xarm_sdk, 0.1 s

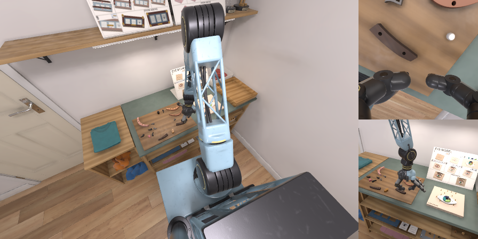R 564 -114 65, 0 0 -100, 58 -82 0, 21, tips 0 -23 158, 30 123 158, 0 21 160, -30 125 157. Camera 9 177 904, 55 -21 -81, -36 -93 0
arm.set_servo_cartesian([563.7, -113.5, 64.6, 179.9, 0.3, 35.4])
arm.set_gripper_position(118)
arm.move_thumb(0.0, -23.3, 157.8)
arm.move_index(30.3, 123.1, 158.5)
arm.move_middle(0.0, 21.2, 160.2)
arm.move_ring(-30.3, 124.6, 156.9)

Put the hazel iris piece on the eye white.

arm.set_servo_cartesian([545.6, -55.0, 64.5, 179.9, 0.3, 17.9])
arm.move_thumb(0.0, -23.1, 157.7)
arm.move_index(30.3, 126.1, 155.6)
arm.move_middle(0.0, 20.9, 160.0)
arm.move_ring(-30.3, 125.0, 156.4)
